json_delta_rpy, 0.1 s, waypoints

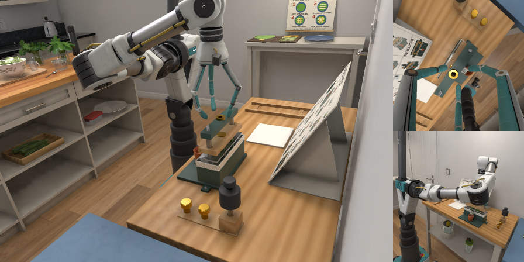R 422 -434 204, 0 0 -100, -100 -8 0, 60, tips 0 -39 199, 30 18 199, -31 18 199. Base. Camera 786 -1133 539, -47 76 -44, 87 49 -8

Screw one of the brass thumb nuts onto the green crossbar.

{"arm": {"position": {"x": 1.9, "y": -80.6, "z": 4.6}, "rotation": {"roll": 0.0, "pitch": -0.1, "yaw": 20.5}, "grip": 0.33, "thumb": {"thumb_x": 0.0, "thumb_y": 4.0, "thumb_z": 0.0}, "index": {"index_x": 0.4, "index_y": 0.1, "index_z": 0.2}, "middle": {"middle_x": -0.3, "middle_y": 0.2, "middle_z": 0.2}}, "base": {"forward": 0.0, "left": 0.2, "turn_left": 0.0}}
